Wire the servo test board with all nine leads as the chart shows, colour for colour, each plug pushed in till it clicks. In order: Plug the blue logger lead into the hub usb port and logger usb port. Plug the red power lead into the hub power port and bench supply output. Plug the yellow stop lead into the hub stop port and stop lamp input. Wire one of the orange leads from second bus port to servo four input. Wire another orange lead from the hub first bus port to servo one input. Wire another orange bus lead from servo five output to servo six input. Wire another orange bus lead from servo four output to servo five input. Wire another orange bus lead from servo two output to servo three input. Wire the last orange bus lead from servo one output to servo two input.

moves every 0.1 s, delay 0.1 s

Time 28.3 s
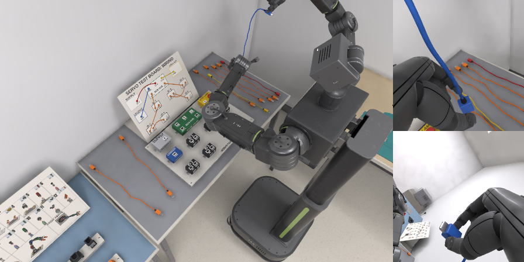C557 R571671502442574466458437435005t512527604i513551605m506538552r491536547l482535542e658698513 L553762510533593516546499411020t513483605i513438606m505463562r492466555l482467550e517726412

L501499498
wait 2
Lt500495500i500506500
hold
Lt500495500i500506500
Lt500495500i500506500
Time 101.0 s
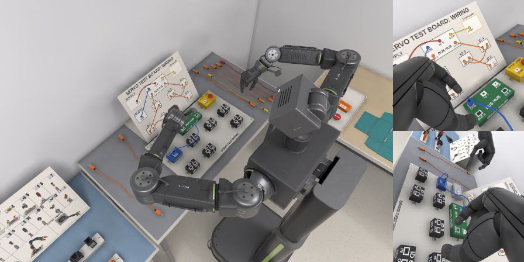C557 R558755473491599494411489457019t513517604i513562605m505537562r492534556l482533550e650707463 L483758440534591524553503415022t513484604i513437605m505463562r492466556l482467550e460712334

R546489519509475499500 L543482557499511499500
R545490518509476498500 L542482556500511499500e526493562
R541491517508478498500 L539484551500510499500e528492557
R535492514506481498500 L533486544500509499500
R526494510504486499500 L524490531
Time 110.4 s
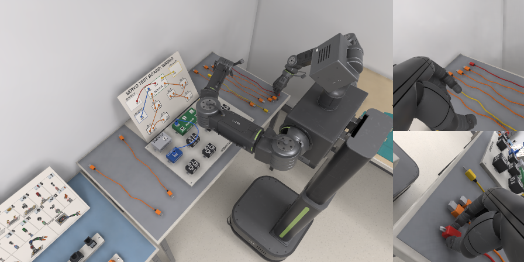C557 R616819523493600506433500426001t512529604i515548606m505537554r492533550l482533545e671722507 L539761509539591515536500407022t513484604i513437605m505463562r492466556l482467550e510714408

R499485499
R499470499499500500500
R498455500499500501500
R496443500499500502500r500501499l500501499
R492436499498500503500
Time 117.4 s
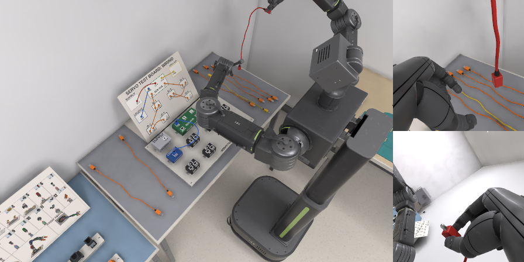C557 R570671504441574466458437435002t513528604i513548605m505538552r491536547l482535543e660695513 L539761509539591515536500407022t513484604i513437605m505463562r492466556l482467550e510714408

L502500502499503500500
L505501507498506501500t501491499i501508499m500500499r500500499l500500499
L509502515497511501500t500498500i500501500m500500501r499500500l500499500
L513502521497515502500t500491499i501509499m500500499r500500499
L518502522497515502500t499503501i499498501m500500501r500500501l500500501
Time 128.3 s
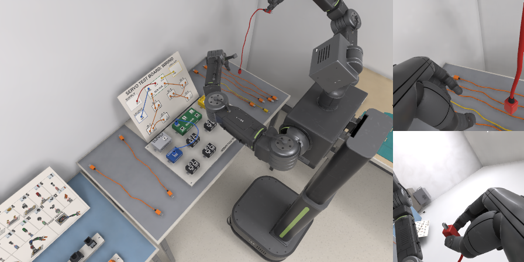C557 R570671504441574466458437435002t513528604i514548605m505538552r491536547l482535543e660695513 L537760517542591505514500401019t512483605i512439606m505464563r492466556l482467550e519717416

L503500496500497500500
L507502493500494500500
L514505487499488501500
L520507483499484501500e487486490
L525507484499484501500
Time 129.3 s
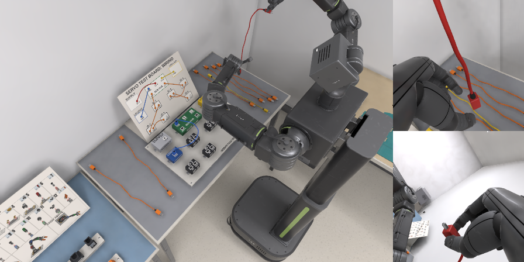C557 R570671504441574466458437435002t513528604i514548605m505538552r491536547l482535543e660695513 L550763513538591513537498407019t512483605i512439606m505464563r492466556l482467550e515712414

L508499501
hold
hold
hold
hold
hold
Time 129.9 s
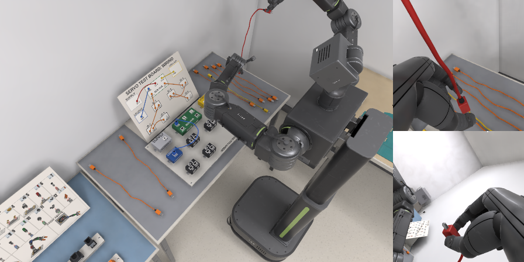C557 R570671504441574466458437435002t513528604i514548605m505538552r491536547l482535543e660695513 L553763514538591513537498407019t512483605i512439606m505464563r492466556l482467550e517712416

Lt500494500i500506500
hold
Lt500494500i500507500
Lt500495500i500507500
Lt500496500i501507500
Lt500495500i501507500
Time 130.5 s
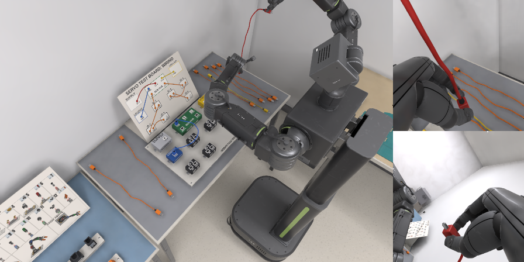C557 R570671504441574466458437435002t513528604i514548605m505538552r491536547l482535543e660695513 L553763514538591513537498407007t513475605i513448606m505464563r492466556l482467550e517712416

Lt500495500i501507500
Lt501496499i501505498m500500499r500500499
Lt501489496i502512495m500500498r500500498l500500498
Lt502482492i503518491m500500497r500500497
Lt502480492i503519491m500500497l501500498
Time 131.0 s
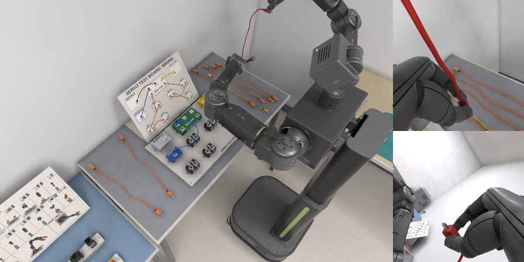C557 R570671504441574466458437435002t513528604i514548605m505538552r491536547l482535543e660695513 L553763514538591513537498407003t513473605i514452606m505463561r492466555l482467549e517712416

Lt502480492m500500497r500500498l501500498
Lt505481493i499519491m500500497r500500498
Lr500500498l500500498
Lt508481493m500500497r500500498l500500498
hold
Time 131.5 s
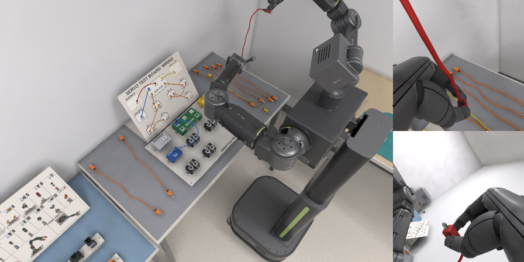C557 R570671504441574466458437435002t513528604i514548605m505538552r491536547l482535543e660695513 L553763514538591513537498407002t511472604i513453605m505463557r492466551l482467547e517712416

Lt505480493i504518492m500500498r500500498l500500498
Lm500500498r500500498
hold
hold
Lt501480492m500499499r500499499l500499499
R501501497 L499498497
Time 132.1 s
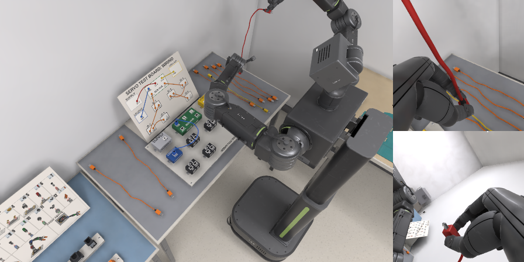C557 R570671504441574466458437435002t513528604i514548605m505538552r491536547l482535543e660695513 L553763514538591513537498407002t515472605i513453605m505463554r492466549l482467544e517712416

R501507496501500499500 L496493494501499501500
R503515495503501498500 L490484489503498502500
R504528493505501497500 L483472482505497504500t500480493r499499499l500499499e481482481
R506539491507502495500 L476462476507497505500e475477473
R507547490509502494500 L471455471508496506500e473473467
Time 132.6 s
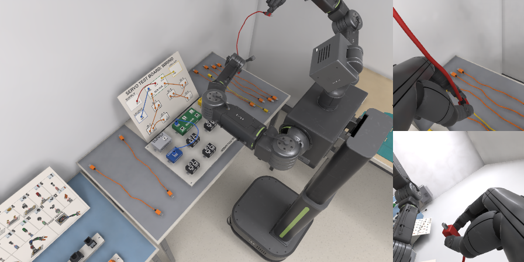C557 R571675503442575468456439434002t513528604i514548605m505538552r491536547l482535543e662696512 L550759512536592516539501408002t515472604i513452605m505462553r492465548l482466543e514710413

R508551490510502494500 L468451469509496506500
R509553489510502494500 L466449468509496506500
R508553489510502493500 L466448468509496506500
R506552488510502493500 L466448467509495507500
R501550486510502493500 L467447468510495507500e483478458
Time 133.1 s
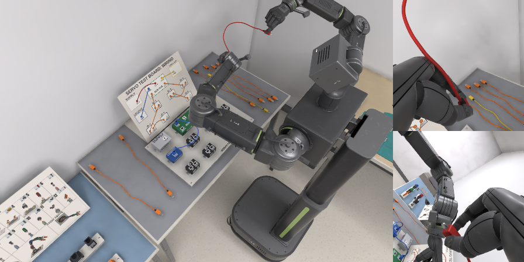C557 R574696500448583480450451429002t513528604i514548605m505538552r491536547l482535543e671701509 L537740501527591530544516411002t514472605i513453605m505462553r491465547l482465543e503700398

R492546481510502493500 L470445470511494507500e487476460
R483542476510502493500 L474443473512494508500
R474538472510502493500 L479440476513493510500
R469535470510503494500e474498511 L484437480515492511500
R466533468510503494500 L487436482516491512500
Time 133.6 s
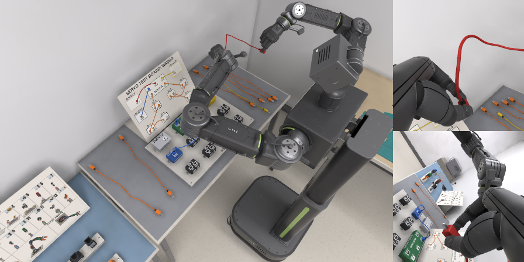C557 R570715493456590494443467425002t513528604i514548605m505538552r491536547l482535543e671703509 L525718490515588546548534419002t514472605i513453605m505462553r491465547l482465543e497691382

R465532468510503494500 L489435484517491512500
R465532467510502494500 L490434484518491512500e501483485
R465533467510502494500 L490434484518491512500e502483486
R465533467510502495500 L491435484518491512500e503483488
R465533468510503495500 L491436485518491512500e504483490
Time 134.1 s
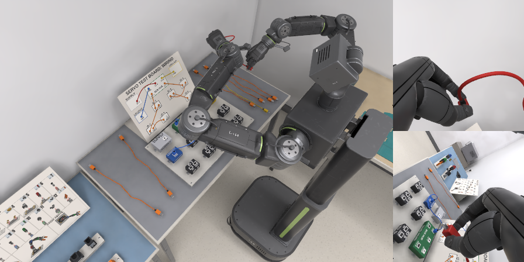C557 R556730482465593507438483423002t513528604i514548605m505538552r491536547l482535543e656702514 L519692485494575565549559436002t513472605i513453605m505462553r491465547l482465543e497684375

R466532469509503495500 L491437486517491512500
R469529471509503495500 L492443487516492511500
R475523477507502496500 L494454489513494509500
R482516483505501497500 L496467492509496506500
L498481495505497504500
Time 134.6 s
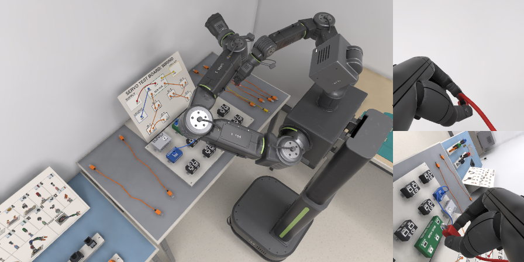C557 R543742471473594520435497424002t513528604i514548605m505538552r491536547l482535543e634701516 L514667480475556579545579457003t513472605i513453605m505462553r491465547l482465543e499678371

hold
R500501498
L502499499501500500500
hold
hold
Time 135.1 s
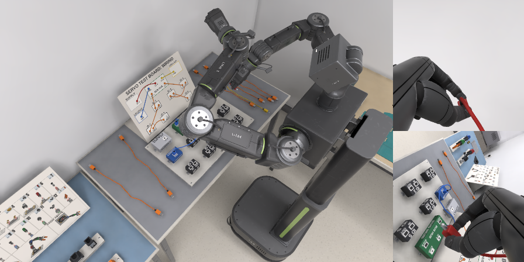C557 R541745469474594522435500424002t513528604i514548605m505538552r491536547l482535543e630701516 L514662479471552580543582462003t512472605i513453605m505462553r491465547l482465543e499677371

hold
hold
hold
R502499500 L502499499
hold
hold
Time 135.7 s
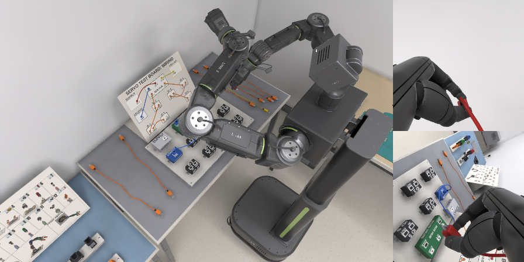C557 R541745469474594522435500424002t513528604i514548605m505538552r491536547l482535543e630701516 L514662479472552581543582462003t512472605i513453605m505462553r491465547l482465543e499677371

Lt503479491r500499500
hold
hold
hold
Rt502515495i503485494
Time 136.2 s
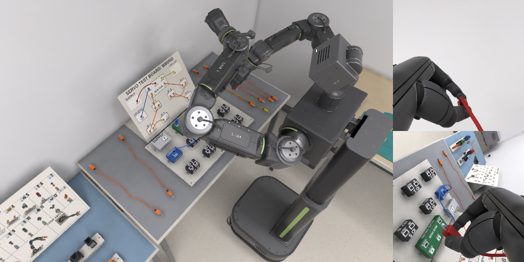C557 R541745469474594522435500424002t513528604i514548605m505538552r491536547l482535543e630701516 L514662479472552581543582462002t512472604i513453605m505462553r491464547l482465543e499677371

Rt501506498i501494498
Rt500499500i499500500
Rt500499500i498501500
Rt500498500i499502500
Rt500498500i500502500
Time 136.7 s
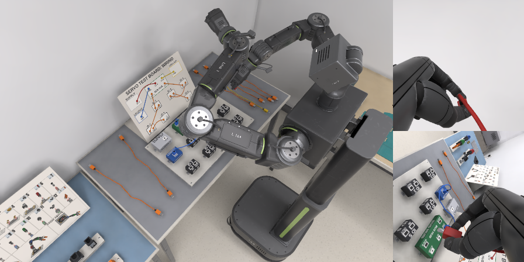C557 R541745469474594522435500424005t513526604i513550606m505538552r491536547l482535543e630701516 L514662479472552581543582462002t512472604i513452605m505462553r491464547l482465543e499677371

Rt500495500i499506500m500500501r500500501l500500501
Rt500491500i499510500m500499504l500498502
Rt500491500i500511500m500499503r500498505l501497503
Rm500499506r500499503l500499503
Rm500500505l501500502
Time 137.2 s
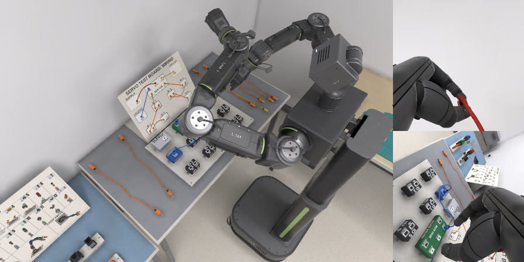C557 R541745469474594522435500424019t513517605i513561606m505537556r491534550l482533545e630701516 L514662479472552581543582462002t512472604i513452605m505462553r491464547l482465543e499677371

Rm500500505r500500502
Rm500500503l500500501
Rm500500502l500500501
Rr500500502l500500501
Rl500500501 Lt504480492
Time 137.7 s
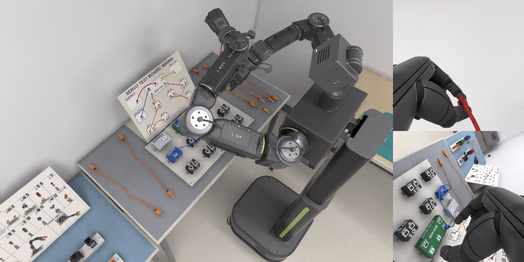C557 R541745469474594522435500424022t513515604i513563606m505536562r491534553l482533547e630701516 L514662479472552581543582462002t512472604i513452605m505462553r491464547l482465543e499677371

R501499500500501500500r500500502l500500501
R503495503499504500500l500500501
R506490506496507499500l501500501
R508486511493511499500
R509484515490515498500l501500501e519493501
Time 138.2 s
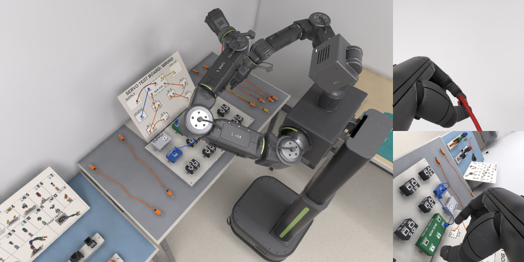C557 R542743470476595521431498428022t513515604i513563606m505537562r491534555l482533549e631701516 L514662479472552581543582462002t513472604i513453605m505462553r491464547l482465543e499677371

R506487518488518497500e517496501
R501491519487520497500e511498500
R497496518487521497500
R494500518487521497500 L500500499
R492502518487521497500
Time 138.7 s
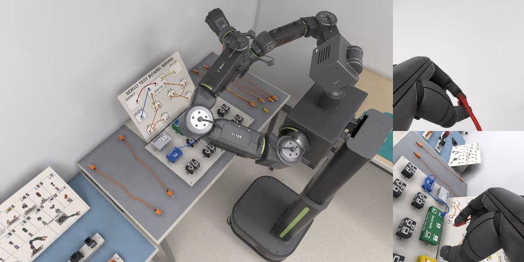C557 R543739477483598510415491449022t513515604i513563606m505537562r491534555l482533550e637700516 L514662479472552581543582462002t513472604i513453605m505462553r491464547l482465543e499677371

R492502517487520498500
R492502517487521498500
R493502517487521498500
R493503517487521498500
R493503517487520498500
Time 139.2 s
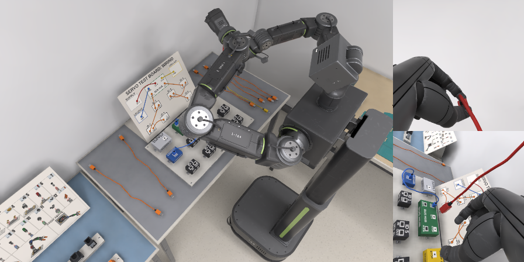C557 R540741484488599495403487478022t513515604i513563606m505537562r491534555l482533550e639701516 L514662479472552581543582462002t513472604i513453605m505462553r491464547l482465543e499677371

R493503517486520497500
R493503517486520497500
R493503515486521497500e498500500
R493504513487521498500
R493506507487521498500
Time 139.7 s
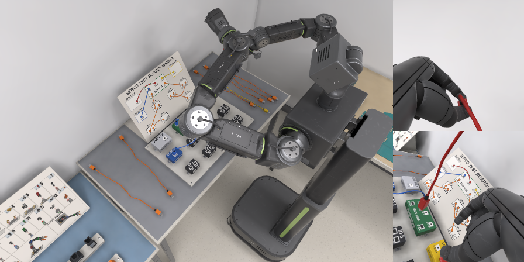C557 R537742491488597479401489508022t513515604i513563606m505537562r491534555l482533550e639703516 L514662480472552581543582462002t513472604i513453605m505462553r491464547l482465543e499677371

R493509501487520498500
R492511496487520497500
R493511493488519497500
R494510493490516498500
R496507494493512499500
